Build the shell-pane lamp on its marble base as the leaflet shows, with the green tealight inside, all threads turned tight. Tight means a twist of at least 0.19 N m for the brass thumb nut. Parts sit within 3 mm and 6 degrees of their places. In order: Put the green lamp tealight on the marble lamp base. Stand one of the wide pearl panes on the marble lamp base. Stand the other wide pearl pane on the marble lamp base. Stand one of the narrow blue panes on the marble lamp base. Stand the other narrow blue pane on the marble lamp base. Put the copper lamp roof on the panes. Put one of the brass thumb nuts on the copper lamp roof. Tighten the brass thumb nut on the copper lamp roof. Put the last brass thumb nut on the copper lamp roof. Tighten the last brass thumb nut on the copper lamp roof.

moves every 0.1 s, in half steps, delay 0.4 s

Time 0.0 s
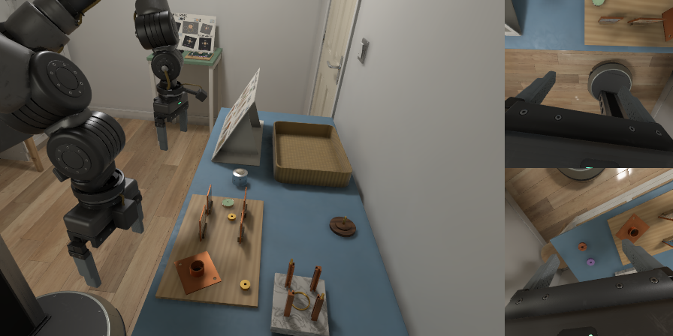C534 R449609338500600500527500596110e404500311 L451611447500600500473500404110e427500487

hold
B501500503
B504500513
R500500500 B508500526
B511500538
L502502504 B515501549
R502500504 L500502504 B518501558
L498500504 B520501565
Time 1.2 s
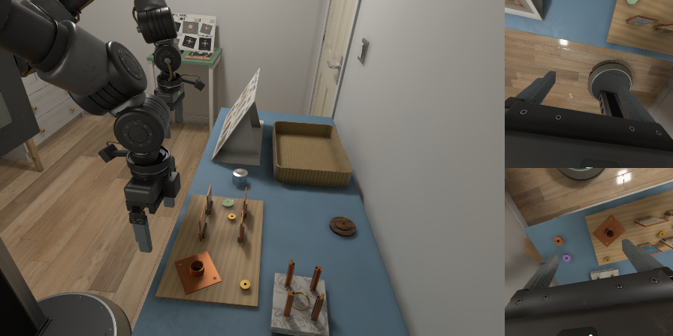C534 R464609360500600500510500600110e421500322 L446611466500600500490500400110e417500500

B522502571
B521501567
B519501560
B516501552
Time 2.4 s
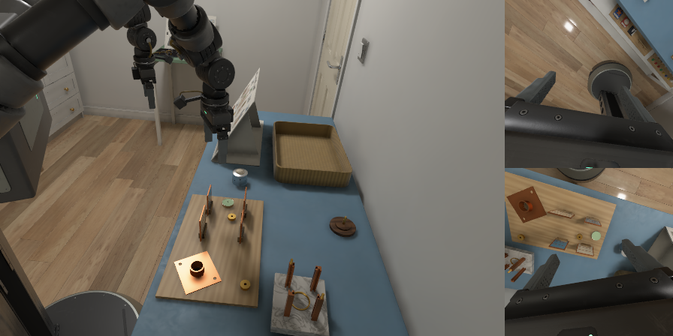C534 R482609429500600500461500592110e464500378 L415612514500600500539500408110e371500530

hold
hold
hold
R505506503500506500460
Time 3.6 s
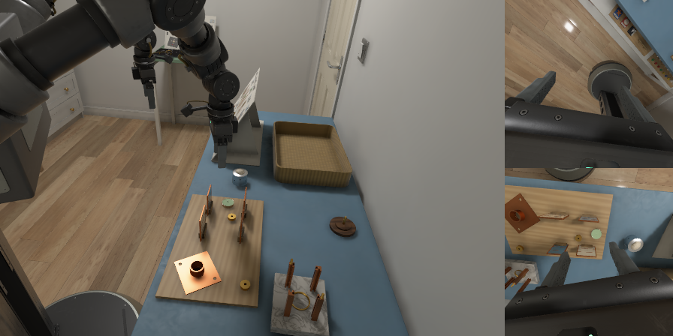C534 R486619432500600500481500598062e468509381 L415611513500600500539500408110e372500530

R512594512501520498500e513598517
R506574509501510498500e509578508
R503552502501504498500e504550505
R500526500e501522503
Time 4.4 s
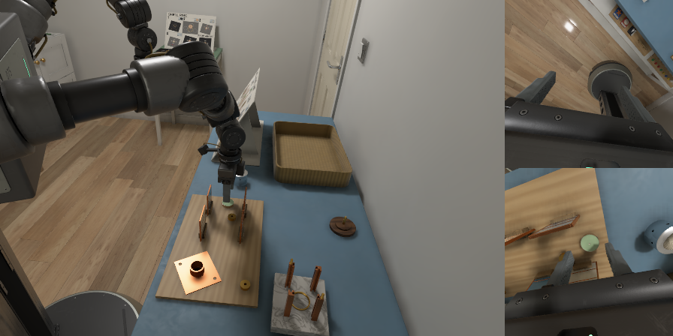C534 R492654437500600500512500599056e476546389 L415611513500600500539500408110e372500530

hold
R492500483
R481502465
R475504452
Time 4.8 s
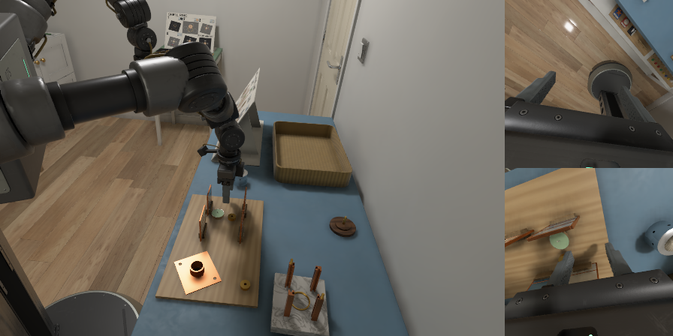C534 R492654437500600500512500599056e476546389 L415611513500600500539500408110e371500530

R473508448
R479520461
R487532478
R495536490499500502500
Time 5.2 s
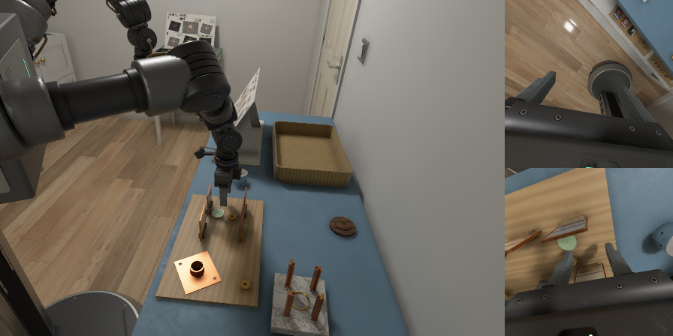C534 R490654434500600500512500599056e478545386 L415611513500600500539500408110e371500530

R499528497
R500516500
hold
hold
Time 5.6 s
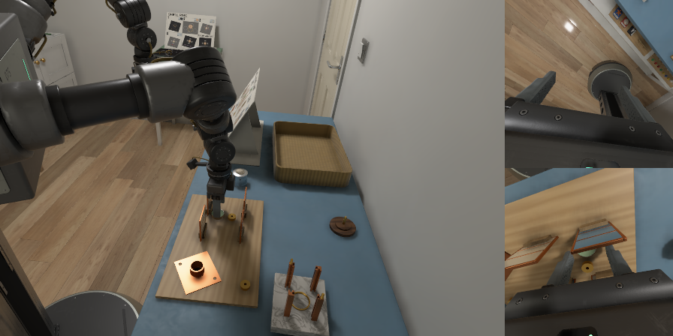C534 R485658426501600500512500599056e481546381 L415611513500600500539500408110e371500530

R500500500500500500472
R500500500
hold
hold
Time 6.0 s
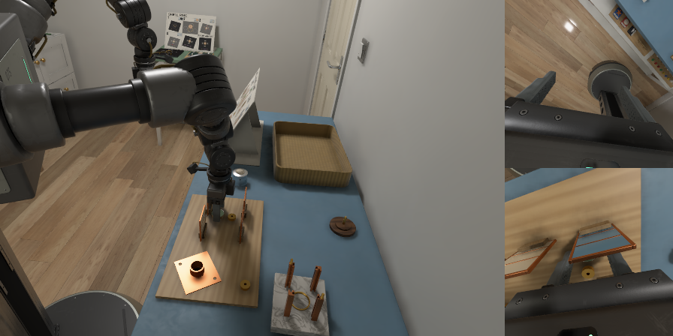C534 R485662426500600500512500599056e481549381 L415611513500600500539500408110e371500530

hold
hold
hold
hold
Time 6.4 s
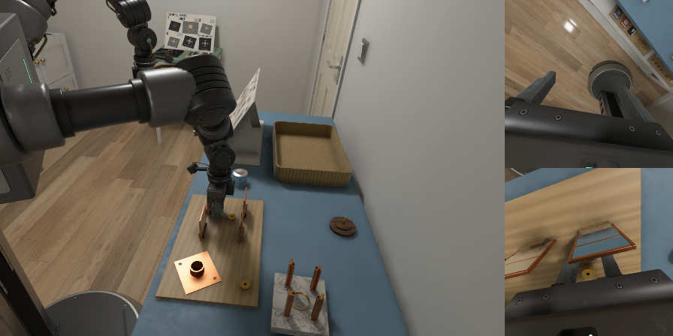C534 R485662426500600500512500599036e481549381 L415611513500600500539500408110e371500530

R500480500
R501458498500502500500
R510432487500508500500
R519418472500516500500e519448446
R534416453500528500500e525454429
R546424437499538502500
R555434426499546502500
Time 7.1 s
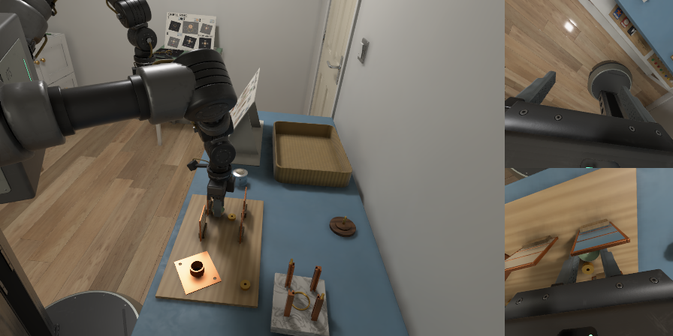C534 R486658426500600500512500599036e482545380 L415611513500600500539500408110e371500530

R558444421500550500500
R560452417500552500500e519488404
R561460415500552500500e516498409
R566466411499554502500
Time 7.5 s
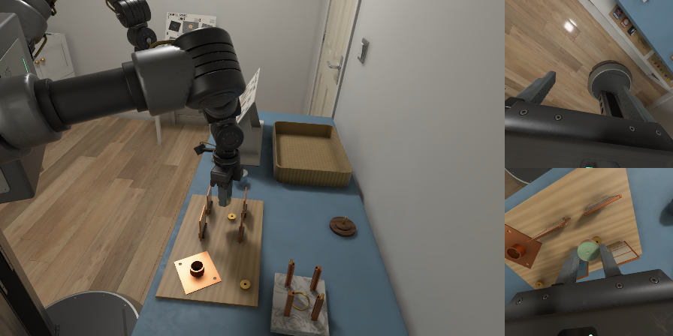C534 R492641417500600500531500595036e486535367 L415611513500600500539500408110e372500530

R568470412500554500500
R565476413498554499500
R563480412498554499500
R564484410500556500500
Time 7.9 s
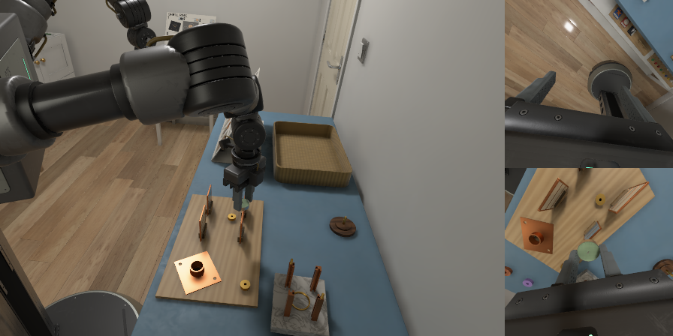C534 R504631399500600500564500577036e489531347 L415611513500600500539500408110e371500530

R567488410500556500500
R568496408500556500500
R566504411498554499500
R556516424498546499500
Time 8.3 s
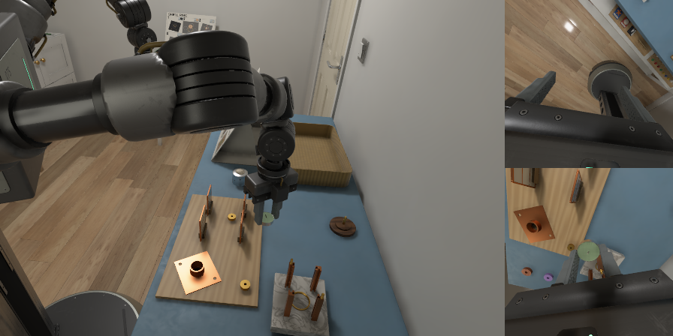C534 R519625380500600500589500545036e490530332 L415611513500600500539500408110e372500530

R543526442498536499500
R526532465498522499500
R510530487e505532499
R503520499e502520497
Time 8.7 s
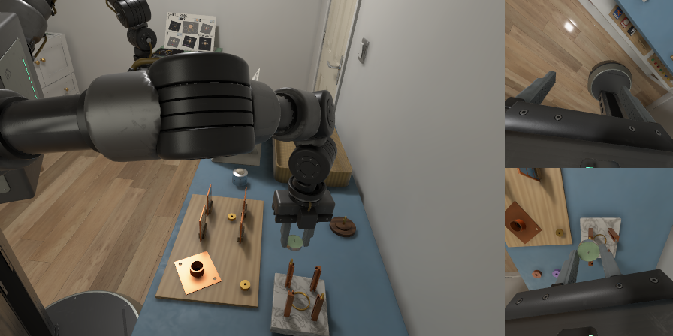C534 R533624361500600500600500505036e489533322 L415611513500600500539500408110e372500530

hold
hold
hold
R496508500500502500500
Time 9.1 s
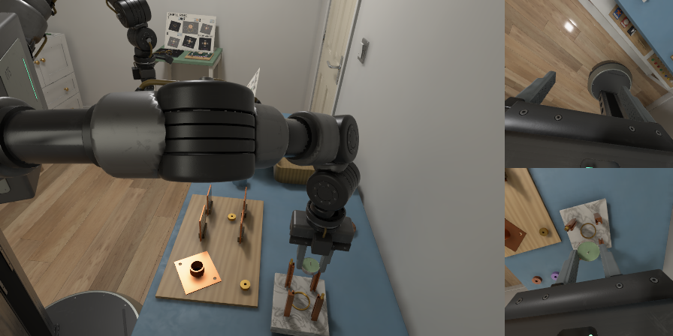C534 R539630352500600500599500488036e490539321 L415611513500600500539500408110e372500530

R494520499
R495534497
R498544499
R500556500
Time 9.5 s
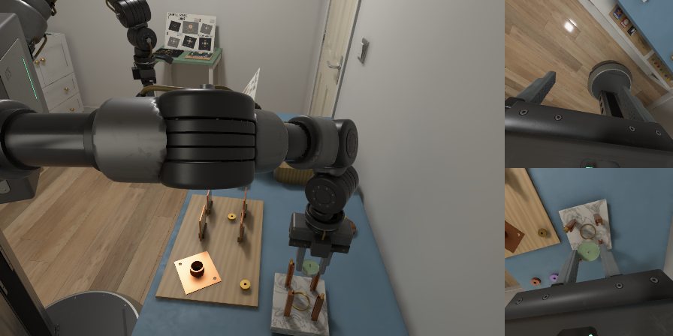C534 R539631352500600500599500488036e491540321 L415611513500600500539500408110e372500530

R500568500
R500572500
R500568500
R498552499
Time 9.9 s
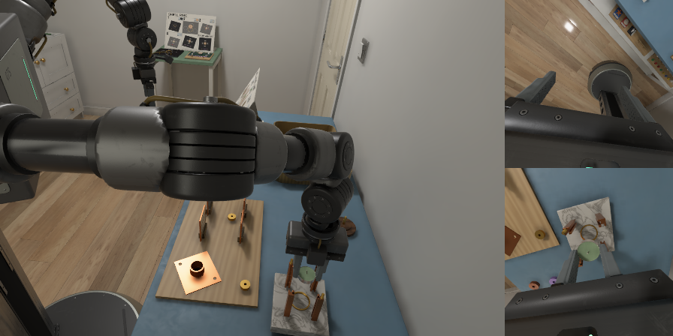C534 R538638352500600500599500487036e491544320 L415611513500600500539500408110e372500530

R500534500
R500524500
R498518499
R500508500
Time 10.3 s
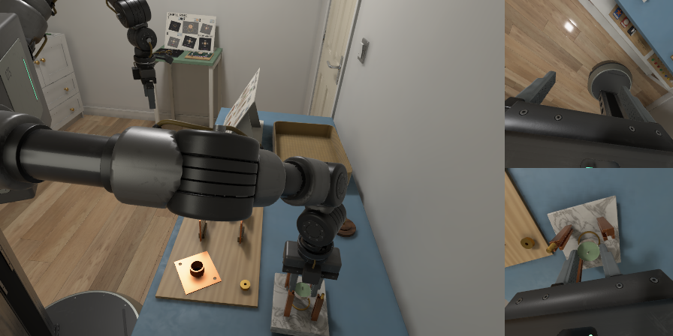C534 R538652352500600500599500487036e492553323 L415611513500600500539500408110e371500530

hold
hold
hold
R500500500500500500512
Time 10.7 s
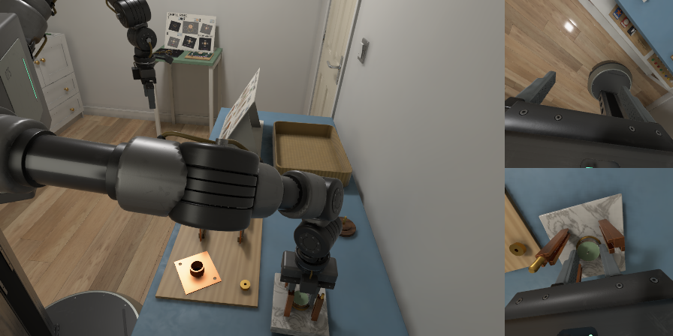C534 R538658352500600500599500487036e492557324 L415611513500600500539500408110e372500530

hold
hold
hold
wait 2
R500490500
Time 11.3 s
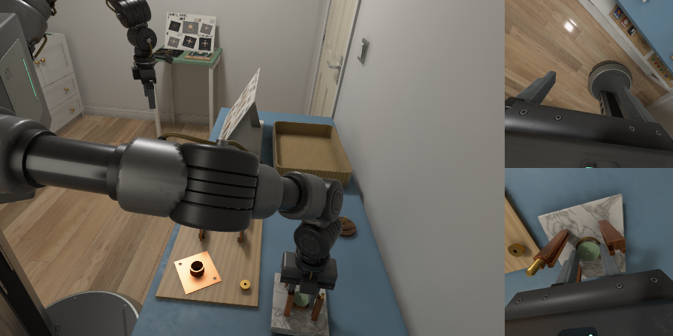C534 R538659352500600500599500487041e492558324 L415611513500600500539500408110e372500530

R500472500
R500446500
R498420499
R491406506
R477406519
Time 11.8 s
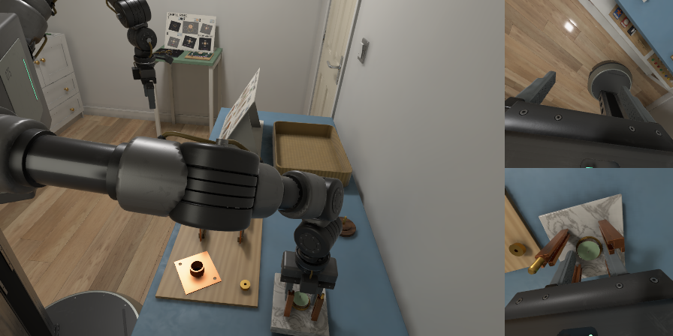C534 R538657352500600500599500487048e492557324 L415611513500600500539500408110e372500530

R459422536
R441438551500498500500
R426454563
R422466567501498503500
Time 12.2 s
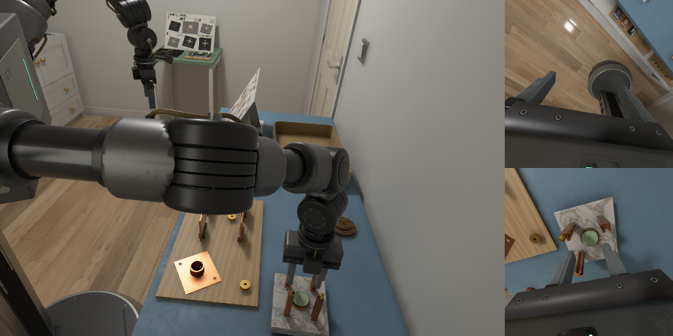C534 R537641353501600500599499487048e491547320 L415611513500600500539500408110e372500530

R418474569501498503476
R414484572499496502500e502482532
R417490571e503486537
R416494573e504492547
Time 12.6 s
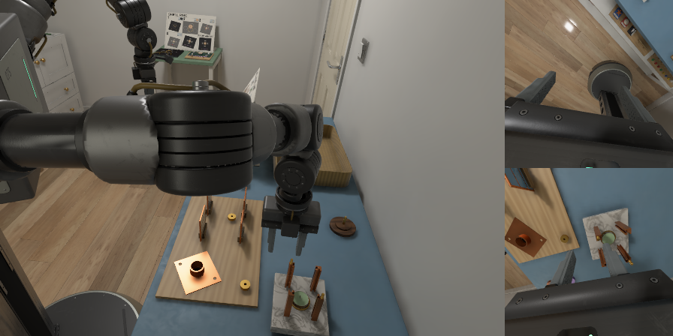C534 R524628364501600500599499488048e490538318 L415611513500600500539500408110e372500530

R416500573501498503500e502486555
R417506571e500482566
R417514571502498501500e499492570
R418522569500496500500
